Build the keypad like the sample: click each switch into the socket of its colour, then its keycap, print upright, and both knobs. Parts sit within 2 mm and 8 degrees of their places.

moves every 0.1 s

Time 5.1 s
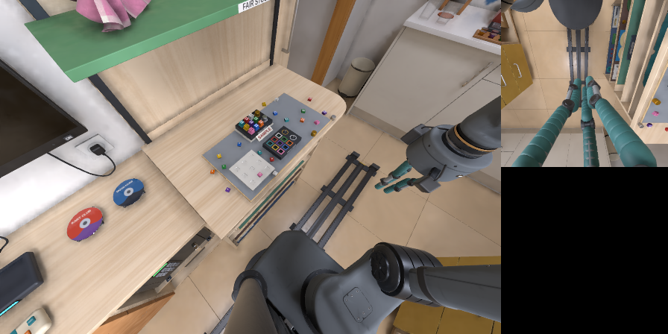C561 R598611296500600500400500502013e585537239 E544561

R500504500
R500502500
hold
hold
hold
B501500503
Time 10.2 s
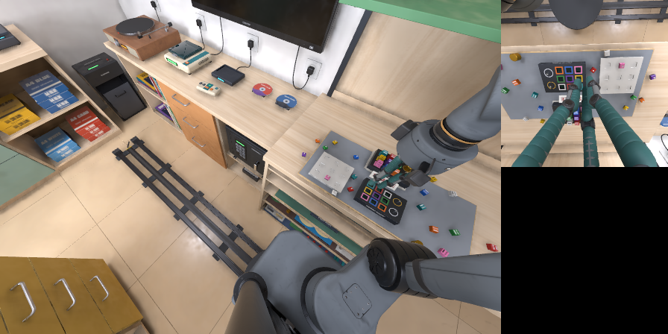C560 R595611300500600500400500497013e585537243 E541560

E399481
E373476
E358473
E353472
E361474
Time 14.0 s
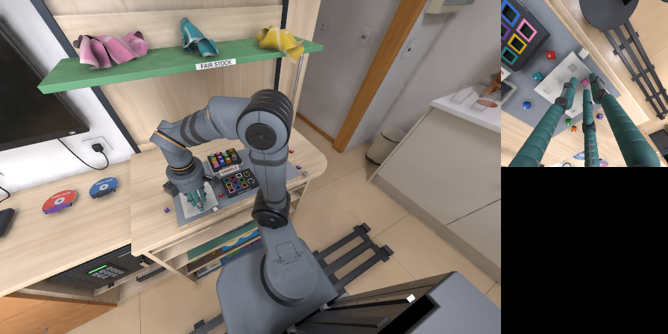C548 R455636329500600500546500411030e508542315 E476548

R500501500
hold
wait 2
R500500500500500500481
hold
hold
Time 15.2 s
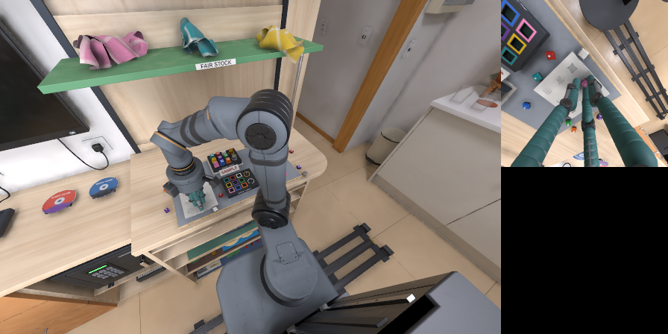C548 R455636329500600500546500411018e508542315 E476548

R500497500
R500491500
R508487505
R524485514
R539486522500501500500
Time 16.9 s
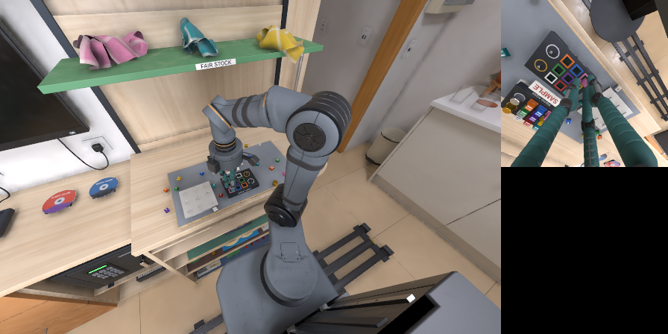C548 R484629344500600500544500410018e530541312 E476548

hold
R499503501
R499507501500499500500
R499508500
R500506500
R500505499
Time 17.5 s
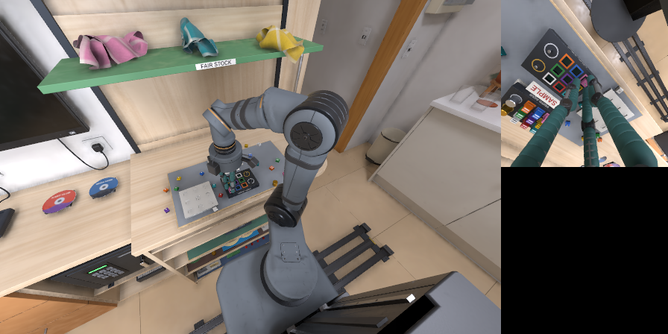C548 R483632345500600500545500410018e529541313 E476548

R500505500
R500505500
R500504500
hold
hold
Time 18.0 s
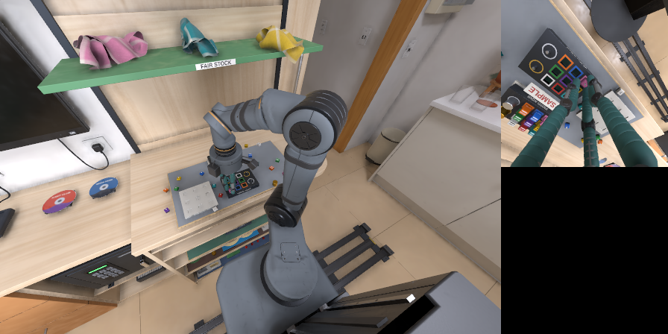C548 R483634345500600500544500410018e529541313 E476548

R500506500
R500509500
hold
hold
R500503500
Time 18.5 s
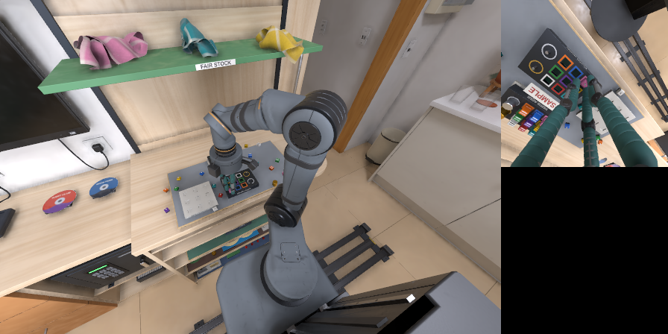C547 R483634345500600501544501410018e528541314 E476548

R500499500
R500498500
hold
hold
R500498500500500500511
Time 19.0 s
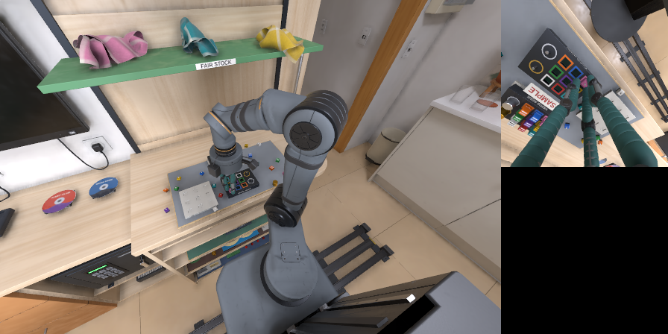C548 R483634345500600500544500410018e529541313 E476548

hold
hold
R500500500
hold
hold
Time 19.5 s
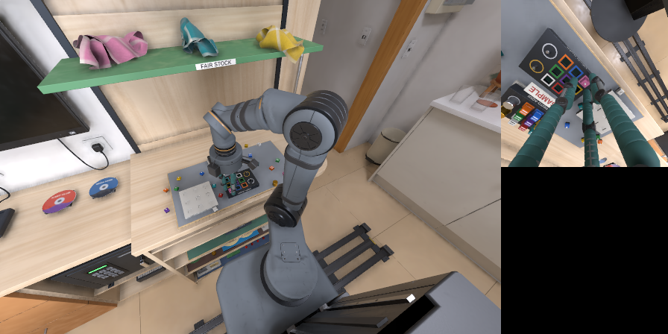C548 R483634345500600500545500410029e529541313 E476548

R500497500
R500491500
R492489505500499500500
R477491514500498500500
R462494524499497499500
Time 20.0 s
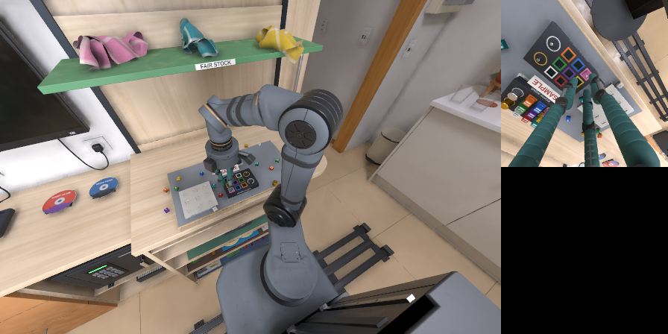C548 R479629348500600500546500411029e525541315 E476548

R451498531500495499500
R448501533501493500500
R451503531501493501500
R458504527501494501500
R465505522501495501500
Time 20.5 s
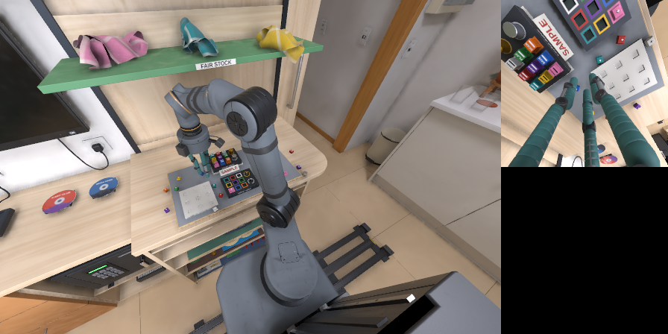C548 R454630364501600499555499417029e499547330 E476548

R475506516501496501500
R485506509
R493504505501499501500
hold
hold
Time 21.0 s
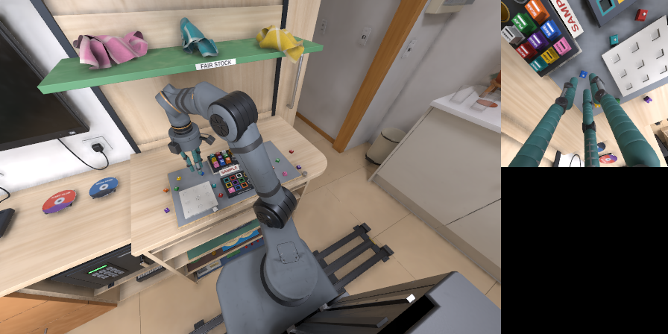C548 R446632369501600500558499419029e491550334 E476548

hold
hold
hold
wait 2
R504504500500503500500
R508509500500505500500
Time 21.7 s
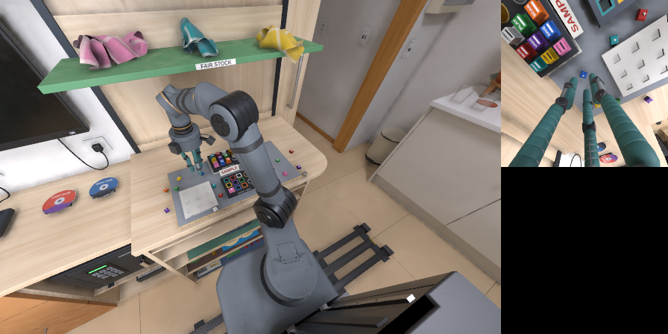C548 R447633369501600500557500418029e492550334 E476548

R507510500500504501500
R503510500
R501509500500501500500
R500507500
R500504500
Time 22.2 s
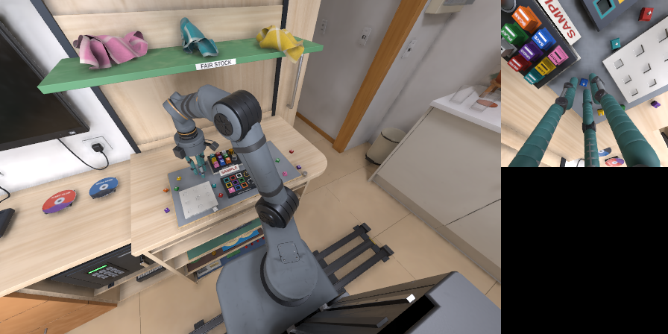C548 R448638369500600500553500415029e493550334 E476548

hold
R500500500
hold
hold
R500500500500500500481
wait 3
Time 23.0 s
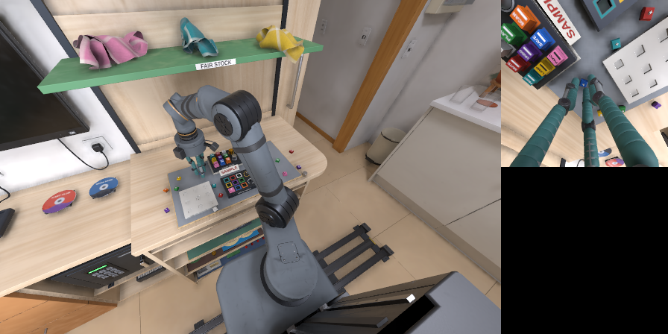C548 R448638369500600500553500415019e493550334 E476548

hold
hold
hold
hold
R500497500
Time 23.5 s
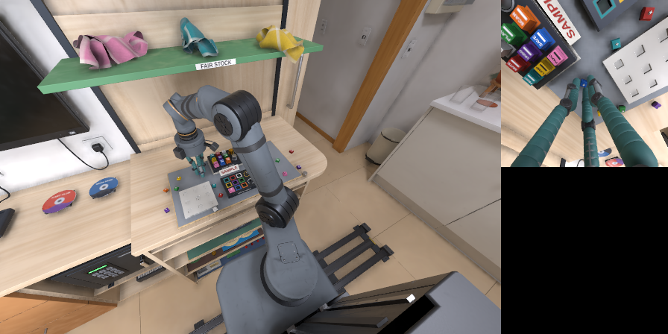C548 R448638369500600500553500415018e493550334 E476548

R500491500
R505485497500501500500
R514480493500504500500
R527480486500510500500
R539485480499516499500
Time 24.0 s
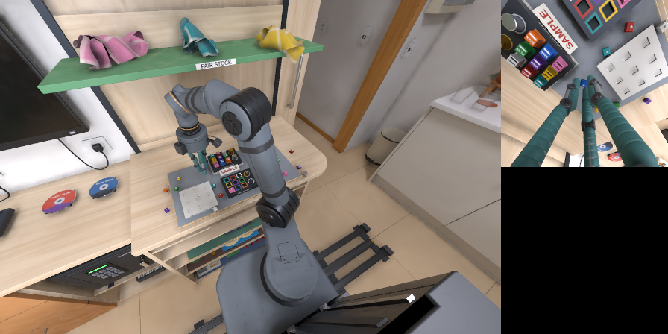C548 R455630365499600501547501412018e501546330 E476548

R546490476499519499500
R548494475499521499500
R546498476499522499500
R543500477499521499500
R537502480499518499500
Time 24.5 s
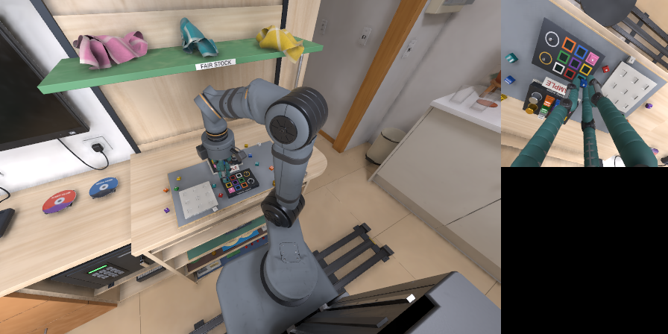C548 R479627353499600501511501401018e524541316 E476548

R530504484499514499500
R521505489499510499500
R512505493499507499500
R506503497
hold
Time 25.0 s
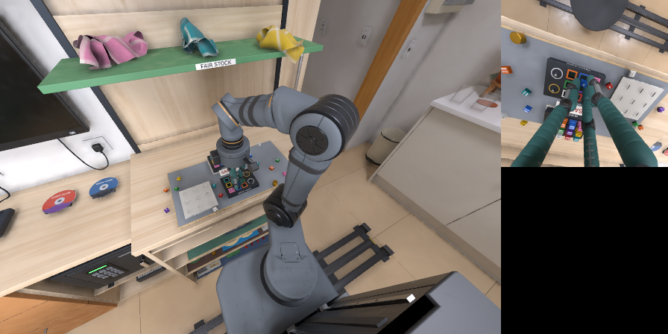C548 R489629347500600500493500400018e532541310 E476548

R501500500
hold
hold
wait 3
R500504500
R500508499500499500500
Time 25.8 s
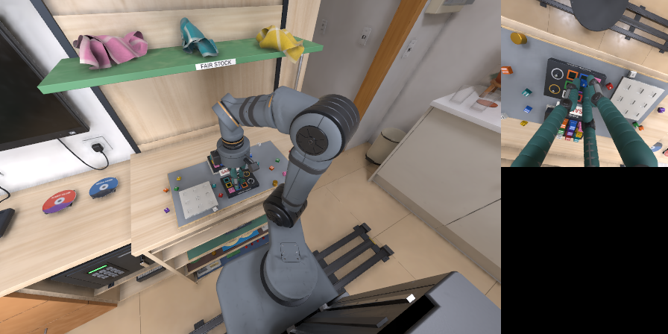C548 R489629347500600500493500400018e532541310 E476548

R500508500
R500506500
R500505500
R500505500
R500504500
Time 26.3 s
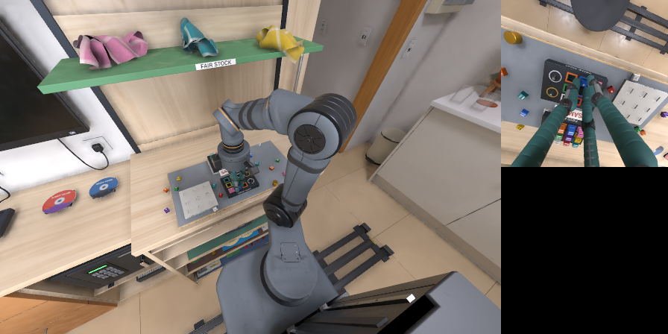C548 R489633347501600500494500400018e531541311 E476548

R500504500
hold
hold
R500506500
R500509500
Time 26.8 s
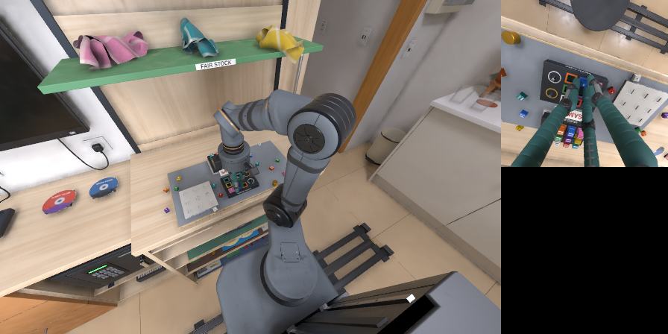C548 R489634347500600500494500400018e531541311 E476548

R500509500
R500508500
R500504500
R500500500
R500499500
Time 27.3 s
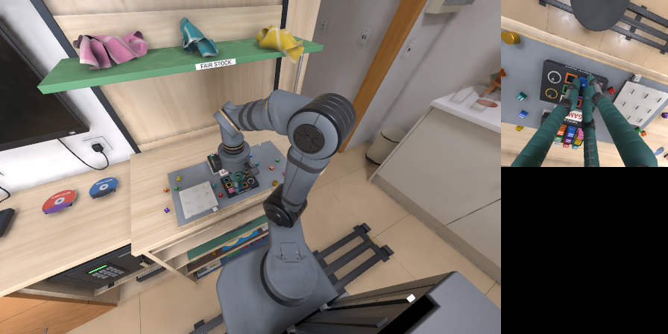C548 R489634347500600500494500400018e531541311 E476548

R500499500500500500500
hold
hold
R500499500500500500510
hold
hold
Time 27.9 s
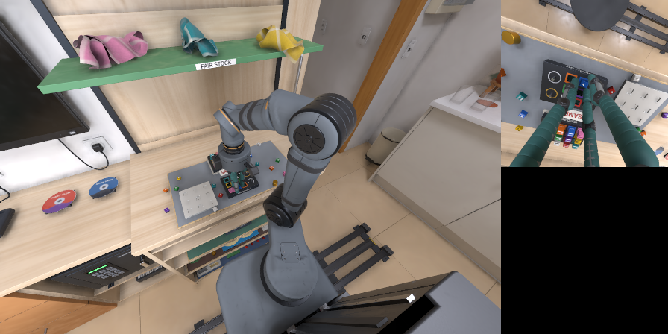C548 R489634347500600500494500400028e531541311 E476548

hold
R500497500
R500491500
R491488502
R476489505
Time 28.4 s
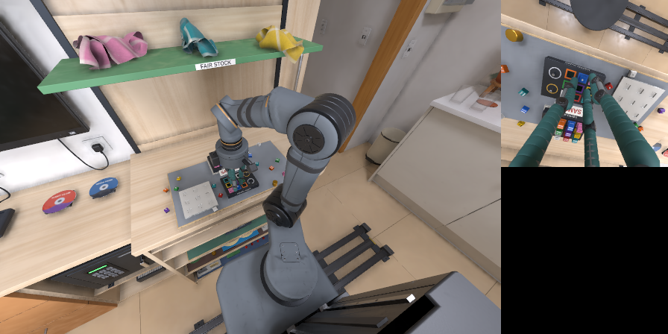C548 R486630348500600500494500400028e530541311 E476548

R459493509
R448497512
R442499514
R440500514
R439501514
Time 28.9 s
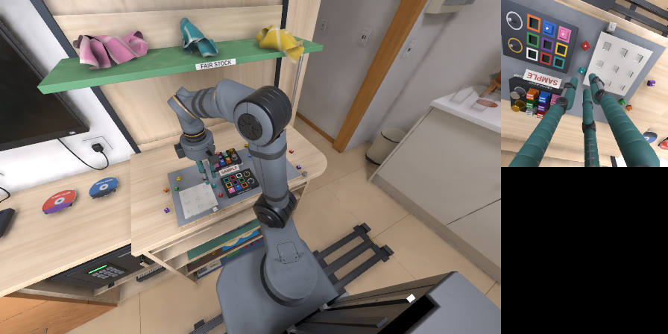C548 R457628355501600499494499400028e507543322 E476548

R440502514
R442504514
R446504513
R454505511
R463505509
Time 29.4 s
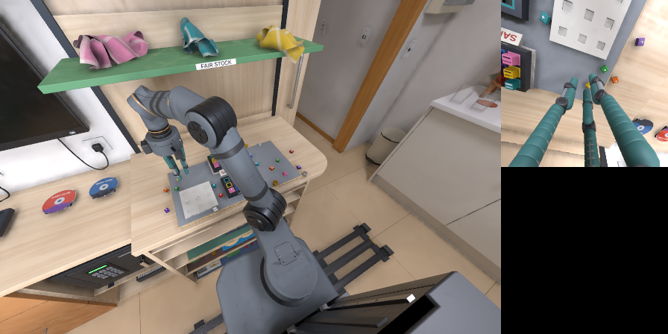C548 R429630361501600499494499400028e480552331 E476548

R474505507
R484505505
R492503502
hold
hold
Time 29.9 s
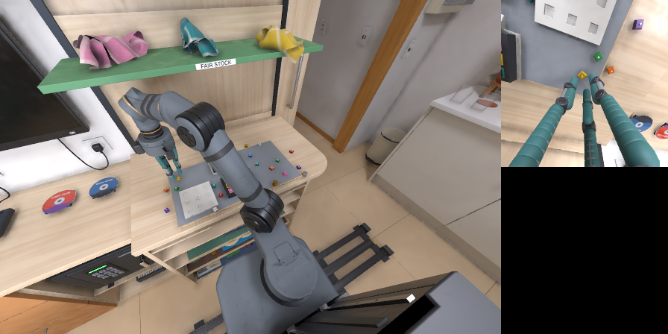C548 R423632363500600500494500400028e472556332 E476548

R500500500
hold
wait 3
R502501500500490500500
R503503500500479500500
R504503500500476500500
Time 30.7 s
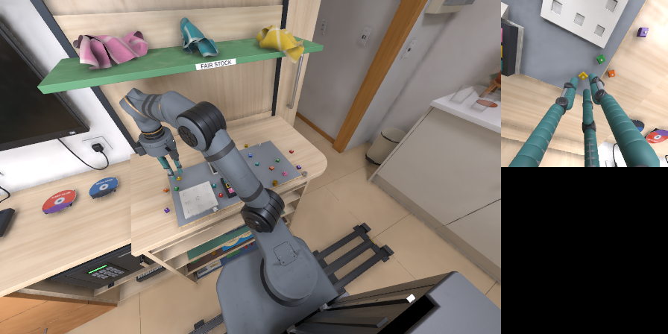C548 R423633363500600500509500400028e473555332 E476548

R504503499500476500500
R504504498500476500500
R504504499500477500500
R503506499500482500500
R502509500500488500500
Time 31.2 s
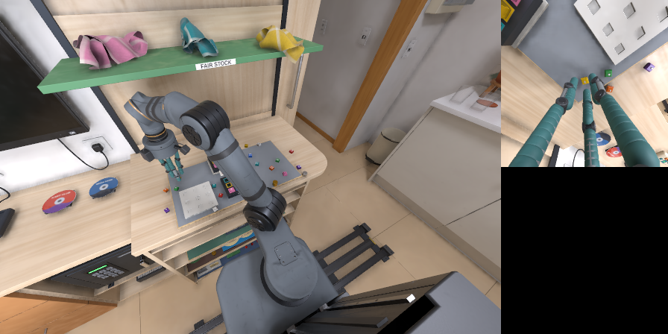C548 R425635363500600500550500413028e475555332 E476548

R501509500
R500507500
R500504500500500500500
hold
hold
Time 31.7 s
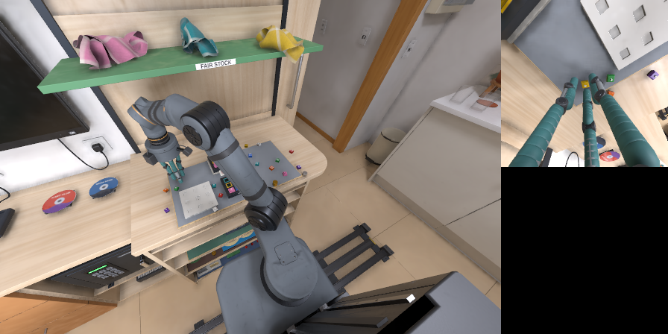C548 R426638363500600500554500416028e475555333 E476548

hold
hold
R500500500500500500482
hold
hold
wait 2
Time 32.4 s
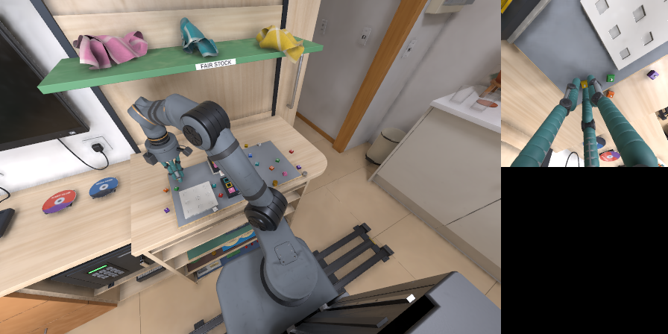C548 R426638363500600500554500416019e475555333 E476548

hold
hold
hold
R500497500
R500491499
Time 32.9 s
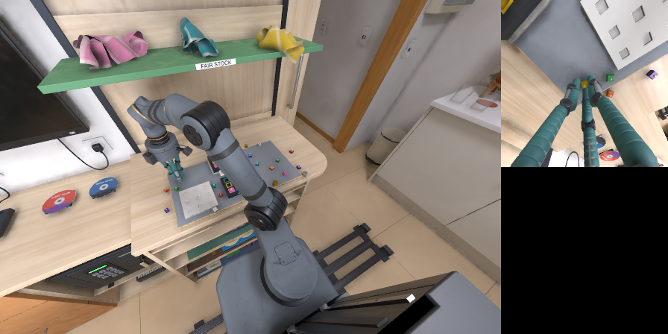C548 R426637362500600500554500416018e475555333 E476548

R508487498500503500500
R524487495500508500500
R541488491500517500500
R554490489499528500500
R559491487499536499500e553482487
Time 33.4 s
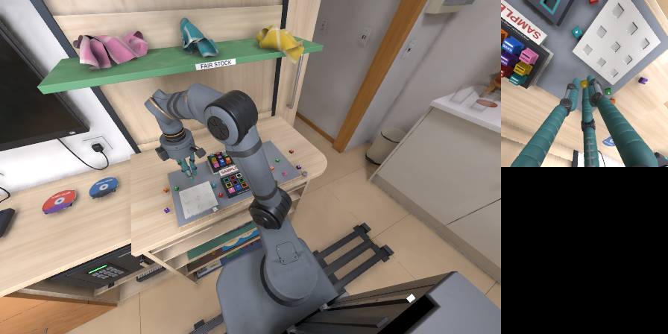C548 R442631359499600501531501405018e491547328 E476548

R561493487499540499500e554485484
R560494487499539499500
R555496487498537499500
R547497489498532499500
R538499492499526499500
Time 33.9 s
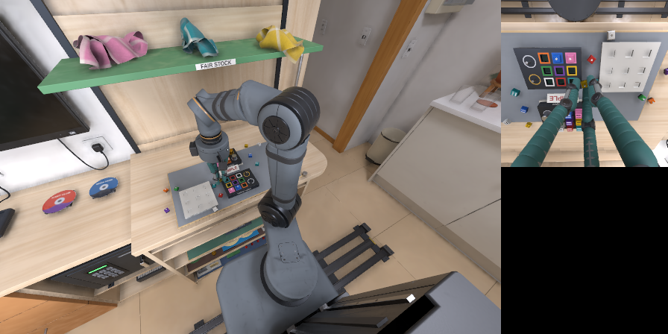C548 R472629352499600500463500407018e518541317 E476548

R528501495499519498500
R517502497499513498500
R508502498500507499500
R503501499
hold
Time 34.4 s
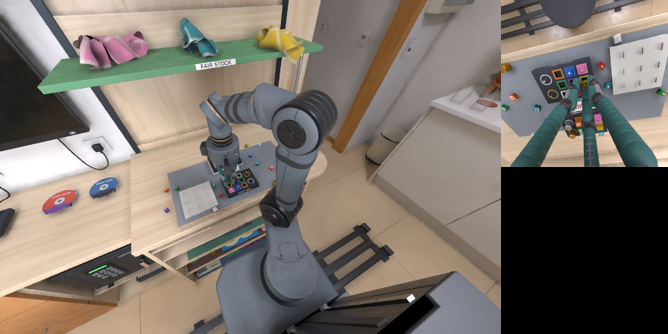C548 R481629350500600500444500417018e524541314 E476548

hold
hold
hold
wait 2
R500504500500501500500
R500507500500502500500
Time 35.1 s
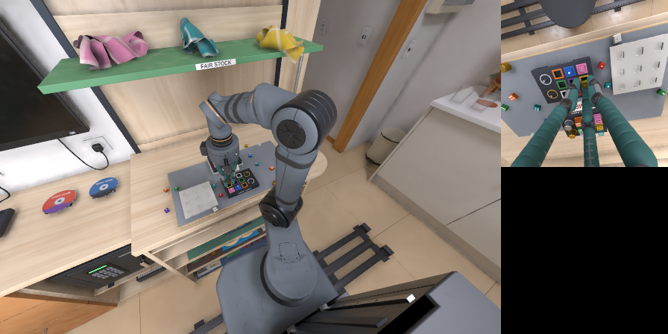C548 R481630350500600500444500417018e524541314 E476548

R500508500500502500500
R500506500
R500505500
R500505500
R500505500
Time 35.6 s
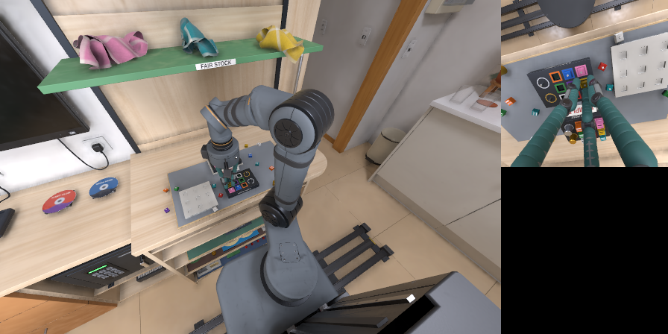C548 R481633350500600500442500418018e523541315 E476548

R500504500
hold
hold
R500506500
R500509500
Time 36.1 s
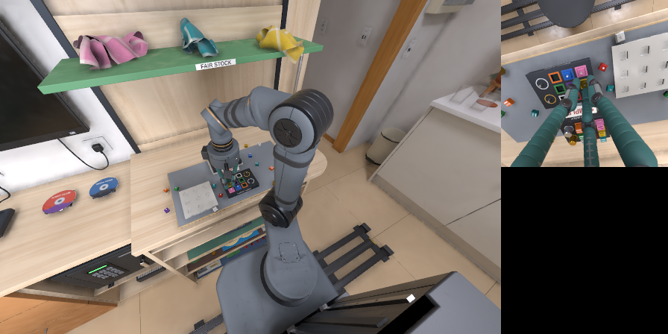C548 R480634350500600500442500418018e523541315 E476548

hold
hold
R500504500
R500500499
R500499499
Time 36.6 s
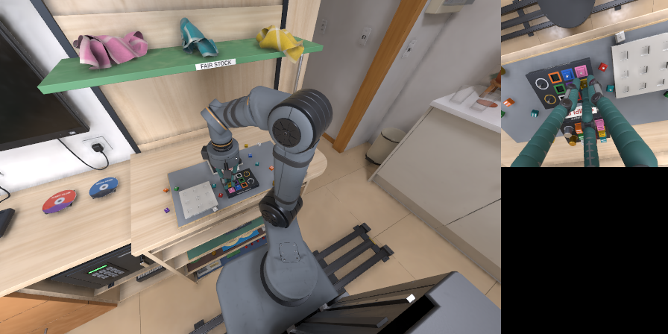C548 R481634350500600500442500418018e523541315 E476548

hold
hold
R500499500499500500510
R500499500500500500505
hold
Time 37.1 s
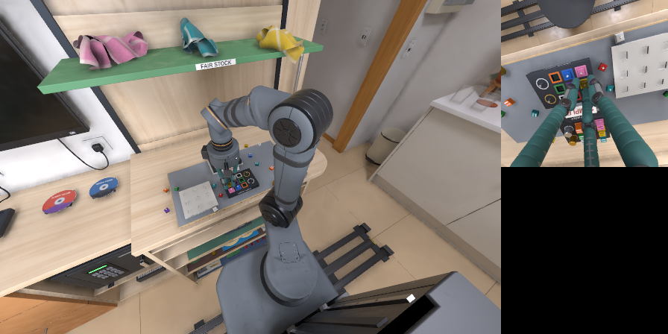C548 R481634350500600500442500418020e523541315 E476548

hold
R500497500
R500491500
R491488496500502500500
R475489490499507500500
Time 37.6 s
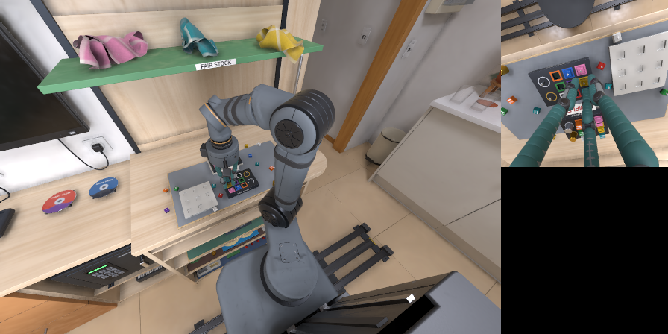C548 R479631349500600500441500419023e523541314 E476548

R457493484499514500500
R444497479500522500500
R438500475500528500500
R437501474500531500500
R439503476500531501500
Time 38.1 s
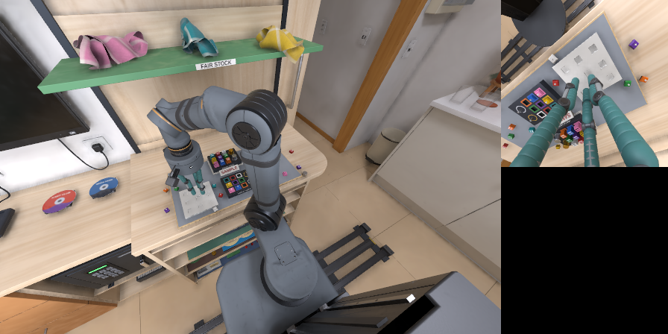C548 R453629340501600500416500446023e501542315 E476548

R443506478500530501500
R452507482500526501500
R462508486500521501500
R474509490500515501500
R485509495500509502500
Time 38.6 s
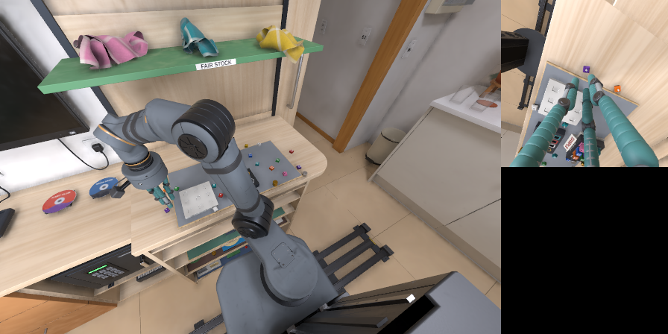C548 R427632330501600499400501491023e480545313 E476548

R493506498501505502500
hold
R500501500
hold
R500500501
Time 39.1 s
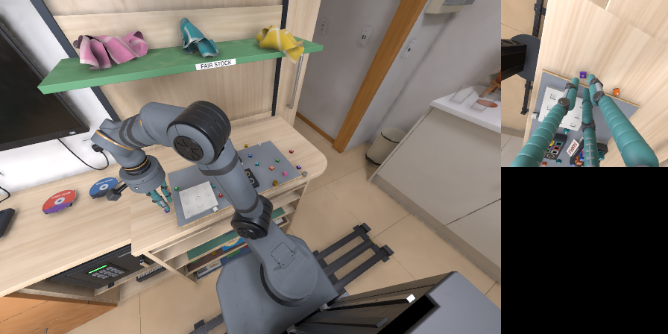C548 R424635329500600500400500497023e479545312 E476548

hold
hold
hold
R498504496
R496508492500499500500
R496510493
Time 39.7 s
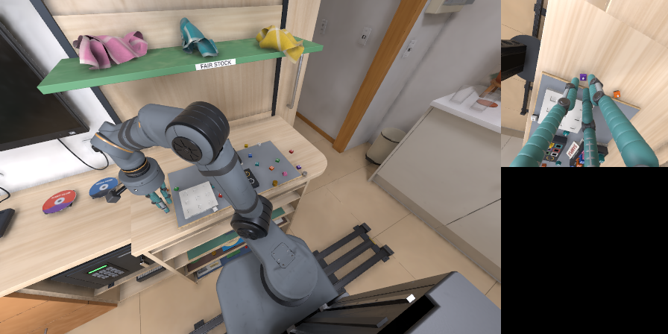C548 R423636327500600500400500497023e478546312 E476548

R498510497
R500509499
R500507500
hold
R500501500
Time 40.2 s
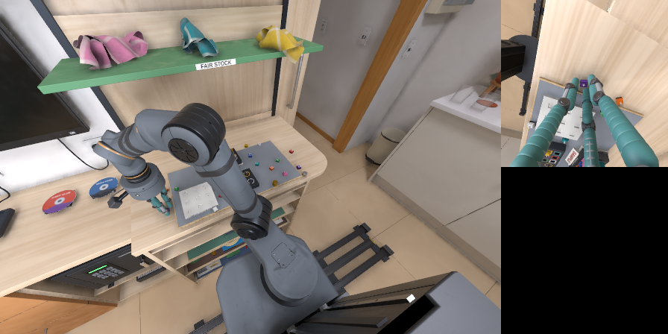C548 R423640326500600500400500496023e476546312 E476548

hold
hold
hold
R500500500500500500487
hold
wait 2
